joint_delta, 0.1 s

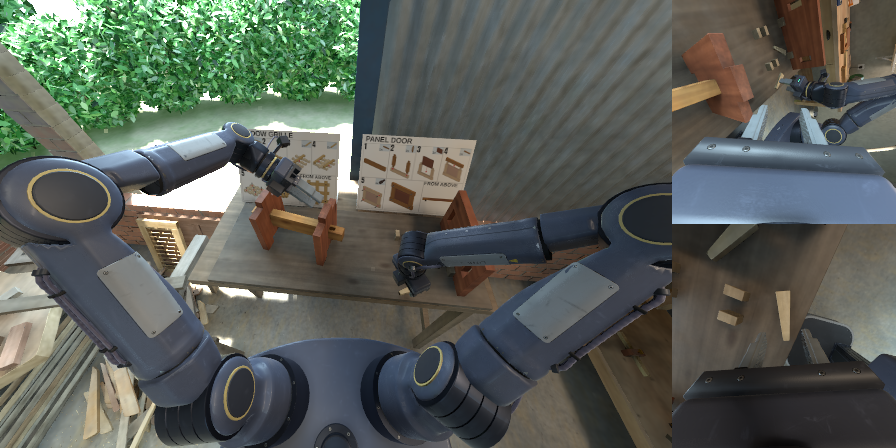R joints 34 30 48 135 107 -57 140, 324 -225 78, 7 -19 -98, -94 -33 -1, 50. L joints 4 31 15 83 27 78 149, 462 45 303, -24 -77 -59, -46 -45 77, 46. Torso joints 561. Base. Camera 49 -3 719, 62 -1 -78, -2 -100 0

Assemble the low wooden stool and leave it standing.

R512500498499505509491500 L499499500500500498501500 B500500500
